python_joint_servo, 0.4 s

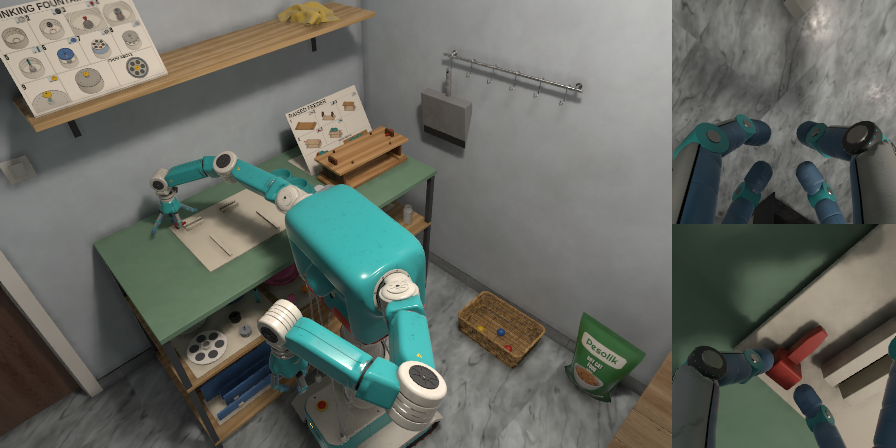R joints 56 92 -77 47 -66 74 44, 370 -766 34, 3 -3 -100, -19 98 -3, 24, tips 0 -19 122, 95 0 109, 0 19 122, -96 0 109. L joints 96 80 -60 120 -64 101 -109, 367 273 238, 0 -1 -100, -100 -8 0, 29, tips 0 21 123, 21 0 123, 0 -21 123, -21 0 123. Torso joints 351. Base. Camera 544 841 1167, -39 -67 -64, -83 55 -7
right.servo_j([0.982, 1.608, -1.337, 0.818, -1.151, 1.296, 0.773])
right.gripper.move(0.024)
right.move_thumb(0.000, -0.019, 0.122)
right.move_index(0.095, 0.000, 0.109)
right.move_middle(0.000, 0.019, 0.122)
right.move_ring(-0.096, 0.000, 0.109)
left.servo_j([1.672, 1.388, -1.051, 2.094, -1.120, 1.755, -1.910])
left.gripper.move(0.029)
left.move_thumb(0.000, 0.021, 0.123)
left.move_index(0.021, 0.000, 0.123)
left.move_middle(0.000, -0.021, 0.123)
left.move_ring(-0.021, 0.000, 0.123)
torso.move(0.351)
base.move(0.000, 0.000, 0.000)

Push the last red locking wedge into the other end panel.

right.servo_j([0.968, 1.591, -1.338, 0.803, -1.144, 1.284, 0.764])
right.gripper.move(0.030)
right.move_thumb(0.000, -0.021, 0.123)
right.move_index(0.096, 0.000, 0.108)
right.move_middle(0.000, 0.022, 0.124)
left.move_index(0.022, 0.000, 0.123)
left.move_ring(-0.022, 0.000, 0.123)
